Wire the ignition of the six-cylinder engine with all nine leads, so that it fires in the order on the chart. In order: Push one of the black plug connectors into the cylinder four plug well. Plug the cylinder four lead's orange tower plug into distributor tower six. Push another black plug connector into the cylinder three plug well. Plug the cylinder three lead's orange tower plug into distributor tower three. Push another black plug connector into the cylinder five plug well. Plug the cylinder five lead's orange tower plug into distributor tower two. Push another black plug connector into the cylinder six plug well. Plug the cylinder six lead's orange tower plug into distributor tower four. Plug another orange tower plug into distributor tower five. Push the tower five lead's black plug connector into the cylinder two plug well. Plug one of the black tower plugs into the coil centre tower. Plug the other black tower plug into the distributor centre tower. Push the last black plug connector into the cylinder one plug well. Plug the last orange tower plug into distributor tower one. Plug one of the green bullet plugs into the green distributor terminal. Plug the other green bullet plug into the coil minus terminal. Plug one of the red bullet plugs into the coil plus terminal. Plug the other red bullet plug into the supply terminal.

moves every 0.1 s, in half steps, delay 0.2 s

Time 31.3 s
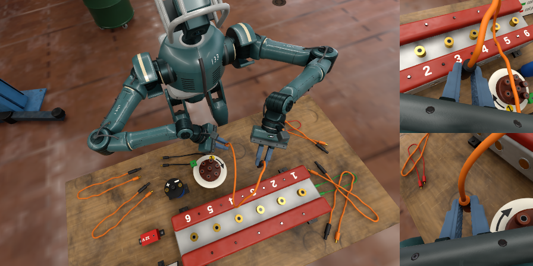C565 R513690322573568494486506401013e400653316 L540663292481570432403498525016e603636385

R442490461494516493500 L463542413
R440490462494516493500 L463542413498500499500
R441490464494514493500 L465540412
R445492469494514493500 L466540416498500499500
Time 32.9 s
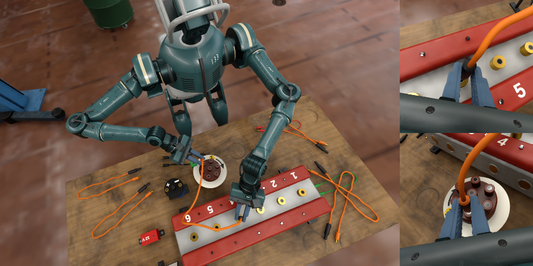C565 R489690307575560473466500406013e374654334 L523688251481569431403500526016e569650355

R504508501499500498500 L502510499499500498500
R505514503 L504518501
R502516501498500499500 L502518501
R502514501 L500514500
R500514500 L500512500
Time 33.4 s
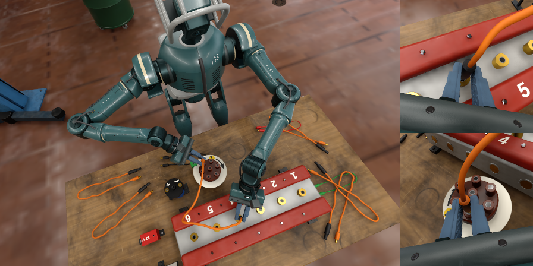C565 R490692307576559473466500406013e374655334 L523691252482569430403501526016e570650355

R500514500 L500514500
R500512500
hold
L500502500
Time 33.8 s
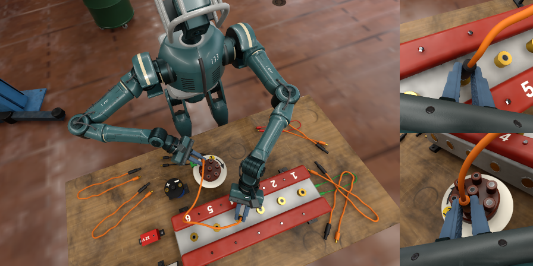C565 R490694307576558472466499406013e374656334 L523693252482569430403501526016e570652355

hold
L500504500
L500516500
L500528500
L500538500
L500542500
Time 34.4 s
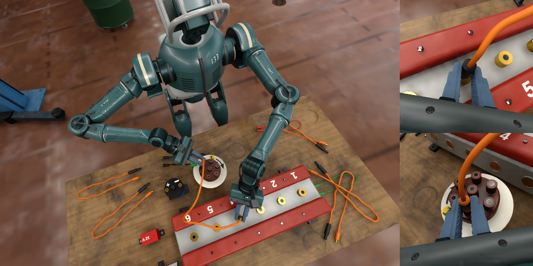C565 R490694307576559472466499406013e375656334 L523694252482569430403501526016e570652355

R501504498502500499500 L500550500
L502556499
L500544500506500498500
L500538500
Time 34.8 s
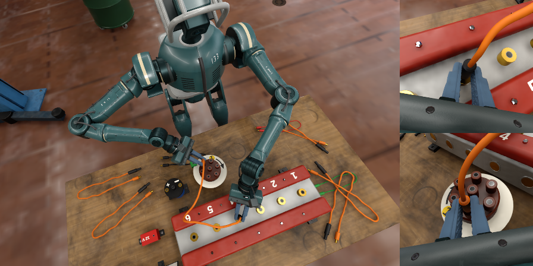C565 R490694307576559472466499406013e375656334 L523697252481567429403501526016e570655356

L500520500
L500500500
L500496500
hold
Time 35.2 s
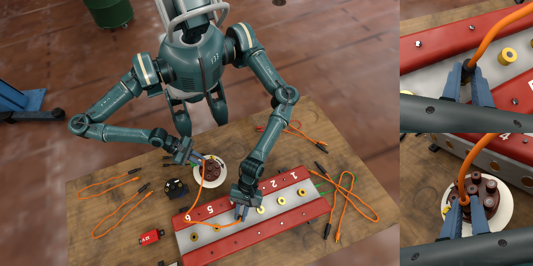C565 R490695307576558472466499406013e375657334 L523697252481567428403501526016e570655356

hold
hold
hold
R501514498e503498497 L500500500
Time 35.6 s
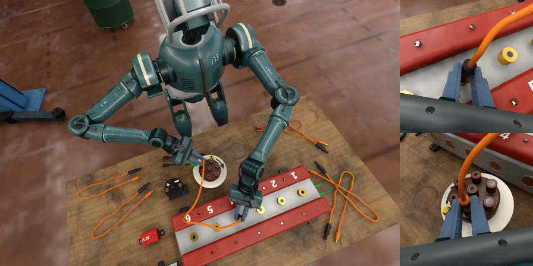C565 R490695307576559472466500406013e375656334 L523697252482569430403501526016e570654355

R501528498 L500504500
R501536498 L500506500
R501540498
R499538498
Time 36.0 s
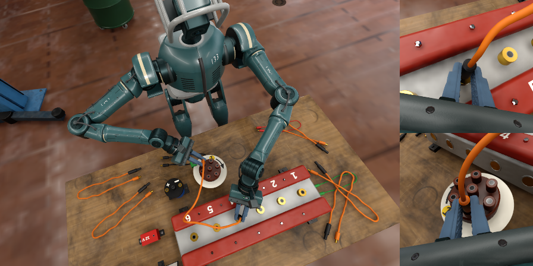C565 R490696307577558472466499406013e374656334 L523697252482569430403501526016e569654355

R499534498
R499518498
R499500498
R500496500
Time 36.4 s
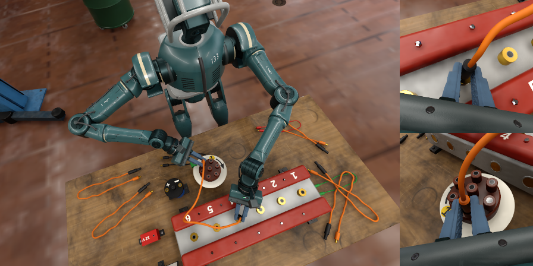C565 R490696307578555471466499406013e374657335 L523697252482569430403501526016e569654355

hold
R500496500
hold
hold
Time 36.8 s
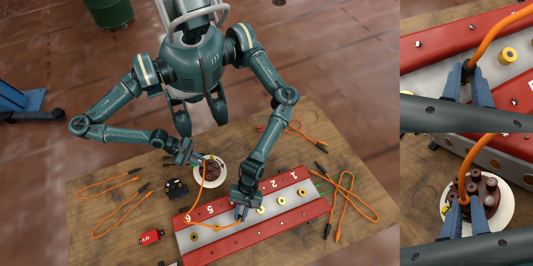C565 R490696307576559472466500406013e375656334 L523697252482569430403501526016e570654355

R500502500
R500506500500500500510 L500506500502500499510
hold
hold
hold
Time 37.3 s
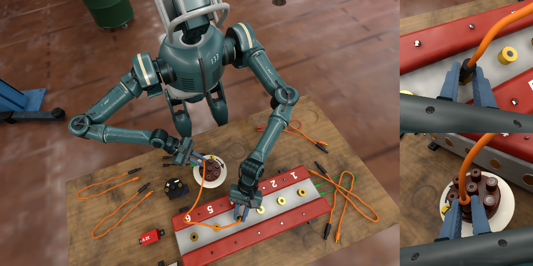C565 R490697307576559472466500406019e375656334 L523698252482569430403501526024e569654355

hold
R494498502 L501496504
R489492503 L503492510
R481480506 L506482519
R474472510500500500511 L509470529
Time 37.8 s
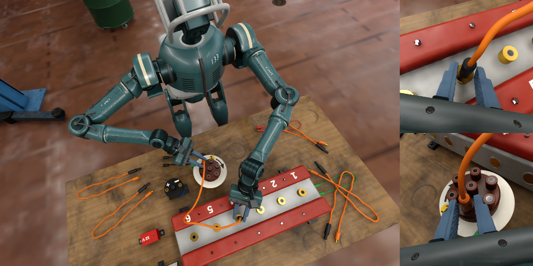C565 R490697308576559472466500406023e375656334 L523698252482569430403501526026e570654355

R477472520499498502500 L511458536
R492476528499496504500 L513448542
R522490537500492506500 L512440547
R551506545500490508500 L513432550
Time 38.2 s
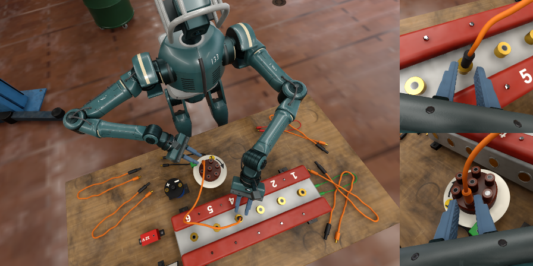C565 R485691311576560473467499406023e370654339 L525690259482569430403501526026e576650358

R572516551500490508500 L514430552
R579520554500492508500e590514425 L513434550500498500508
R578522558498492509500e598516429 L514446546501496504500
R576522557498490509500 L517458543500492508500
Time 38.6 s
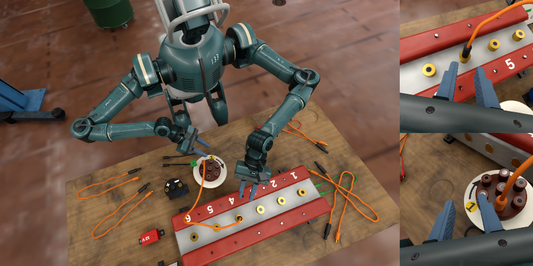C565 R497692320574564478473498404034e379655330 L528676270482569430403501526026e585643365

R569522542500490508500 L520478540500484513500
R559520524500492508500 L523498535499478519500
R542514508500494506500 L524508532501474523500
R525508499499496504500 L526512532499472523500
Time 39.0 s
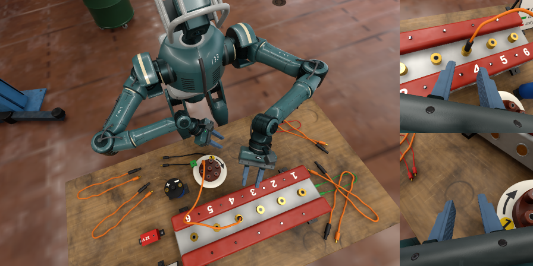C565 R512697331571569483480495402034e400659317 L532668279483568428402494517034e592639371

R511502497 L526512532499472523500
R503500497 L528512531499472523500
L532514530499472523500
L532514530499470525500
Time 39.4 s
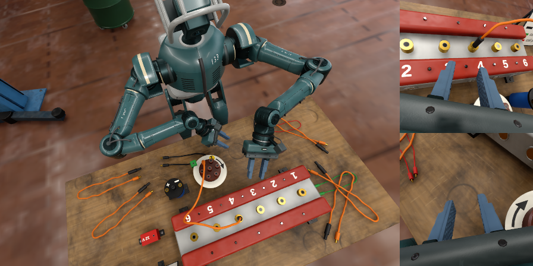C565 R517699331569571484483495402034e408660314 L538671286487564425403476497034e598642377

L532514530499470525500
L531514528499472523500
L533514528499472523500e521512533
L534514529499472523500
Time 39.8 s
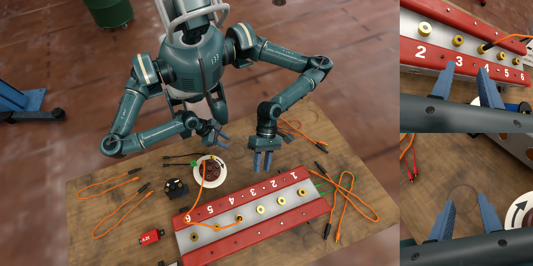C565 R517699331569571484483495402034e408660314 L544674292492562422412459477034e604647384

L532514530499472525500
L533516528499472525500
L535514527499470523500
L535514527501470523500
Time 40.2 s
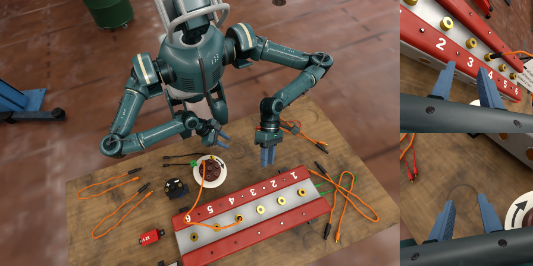C565 R517699331569571484483495402034e408660314 L551676298497560420427444461034e608650392

L535514527499472523500
L535514525499472523500
L535516527499472525500
L537516524499472525500
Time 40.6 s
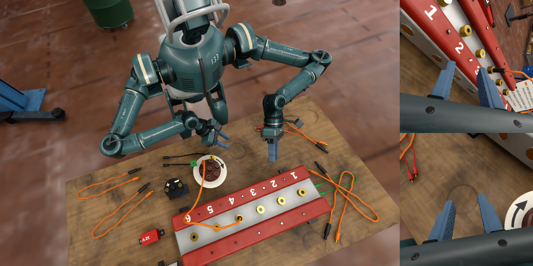C565 R517699331569571484483495402034e408660314 L559680304504560420448433448034e611654399

L539516524499472523500
L537516524501472523500
L536516523499472523500
L538516522499472523500
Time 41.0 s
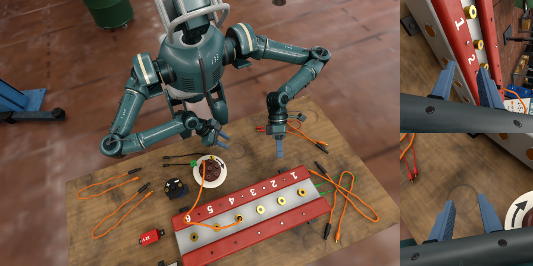C565 R517699331569571484483495402034e408660314 L567683310509560421473425440034e613656406

L540516523499472523500
L538516522499470523500
L538516522499472523500
L539516519499472523500
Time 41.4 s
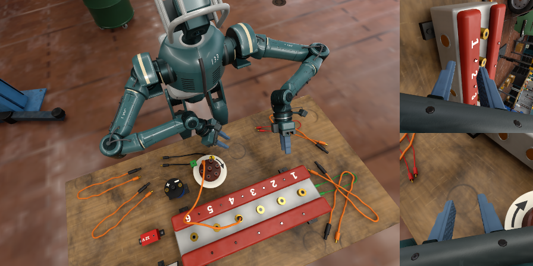C565 R517699331569571484483495402034e408660314 L575686315515562423500422437034e614658414

L539516519499472525500
L539518519501472525500
L541516519501472523500
L541516517499470523500
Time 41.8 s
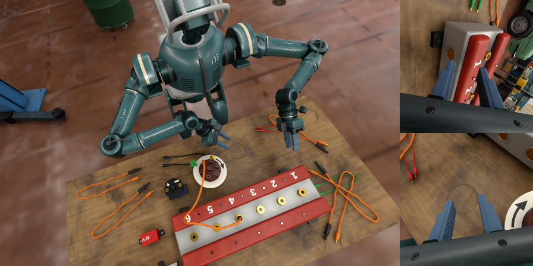C565 R517699331569571484483495402034e408660314 L584690319519565426527424441034e615658420

L541518517499470523500
L543518516499470523500
L540516515499472523500
L539516513499472523500
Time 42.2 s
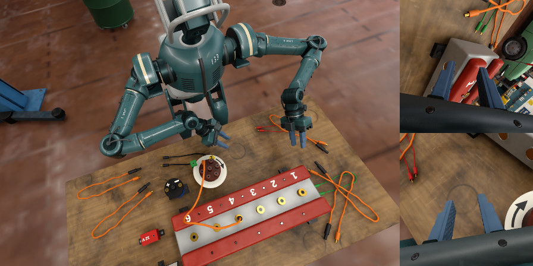C565 R517699331569571484483495402034e408660314 L593694323523568431552431450034e615658426

L542516514499472525500
L542518514499472525500
L541516513499472523500
L541516511501472523500
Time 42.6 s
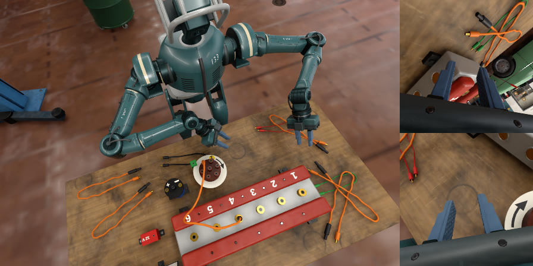C565 R517699331569571484483495402034e408660314 L602697326524572435573442463034e615657431

L541516511499472523500
L543518510499472523500e500488508
L543518510499472523500e499490504
L542514506499472523500
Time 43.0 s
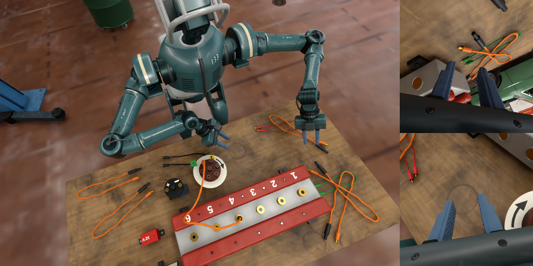C565 R517699331569571484483495402034e408660314 L610701328524576440588456481034e615657434

L540516507499470523500
L542516506499470523500
L542516506499472523500
L541516504499472523500
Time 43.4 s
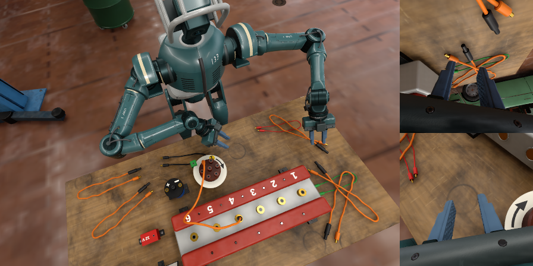C565 R517699331569571484483495402034e408660314 L619704330523580444596473501034e615656435

L540516501501472523500
L539518499501474523500
L534524500499478519500
L525530501498482515500
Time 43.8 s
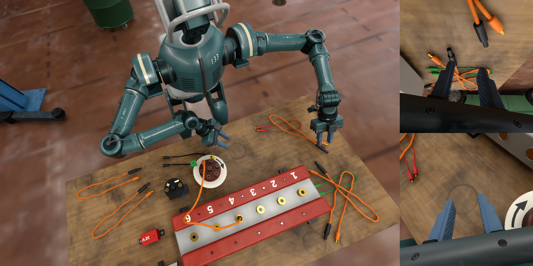C565 R517699331569571484483495402034e408660314 L628708330520583448597490521034e615656434

L515538500500490508500
L506544500501494504500
L502538501
L500524500
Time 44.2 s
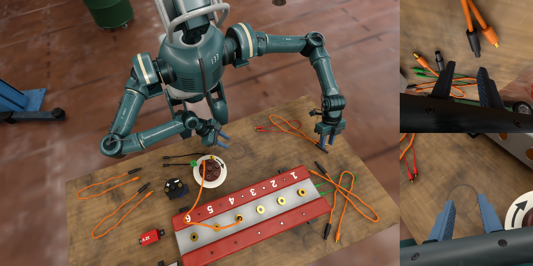C565 R517699331569571484483495402034e408660314 L633715330517585450595500532034e615658432

hold
hold
L502500499
hold
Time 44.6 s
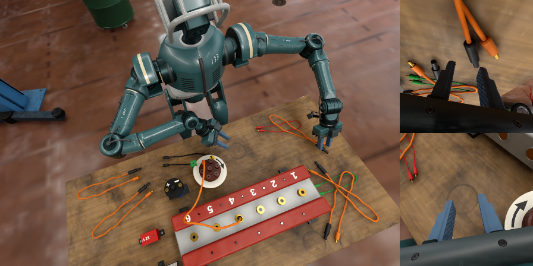C565 R517699331569571484483495402034e408660314 L633719330517585450595500533034e615660431

hold
L500506500502500501500
L501514502507500502500
L503522503509500503500
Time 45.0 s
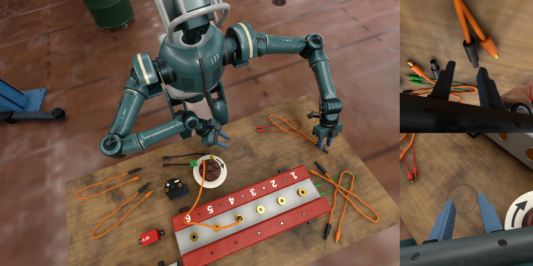C565 R517699331569571484483495402034e408660314 L633719330517585450595500533034e615660431

L503526503509498503500
L503526503507498502500
L502522501
L501516502
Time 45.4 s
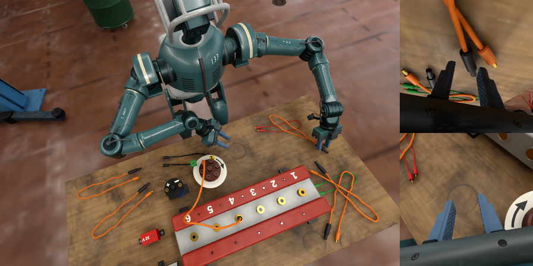C565 R517699331569571484483495402034e408660314 L634724331515588456594500533034e615661428

L498512501
hold
hold
L501504502501500502467
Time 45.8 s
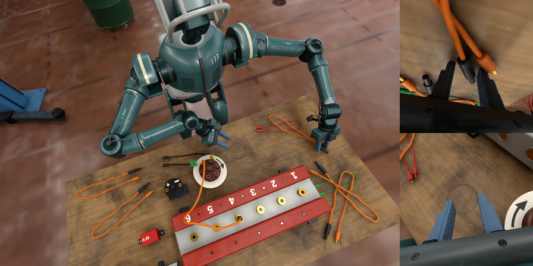C565 R517699331569570484483495402034e408660314 L634727331516588456594500533034e615662427

hold
hold
hold
hold
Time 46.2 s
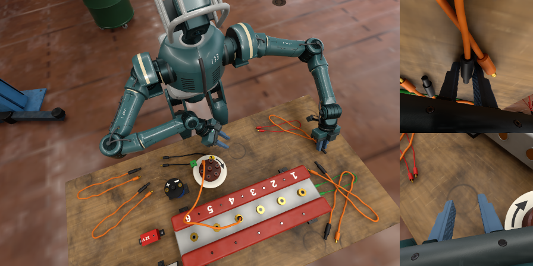C565 R517699331569571484483495402034e408660314 L634727331515589456594500534017e615662427

hold
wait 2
L499490498
L499476498
L499456498
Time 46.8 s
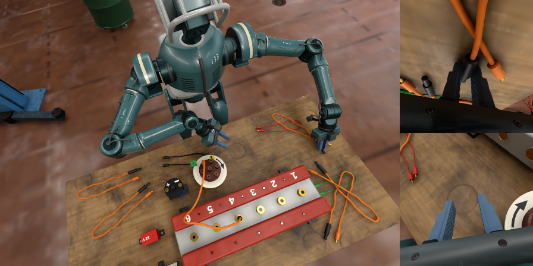C565 R517699331569571484483495402034e408660314 L634727331515589457594500534016e615662427

L498442499501498502500
L490436501504492507500
L479438506506488513500
L467442510506482521500
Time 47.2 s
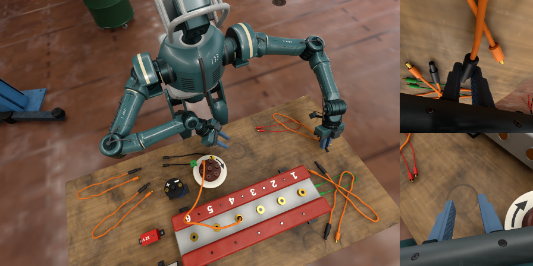C565 R517699331569571484483495402034e408660314 L633717331515589457594501535016e615660428

L460444512508478525500
L453446512510476526500
L453446512511476528500
L453444512509474529500
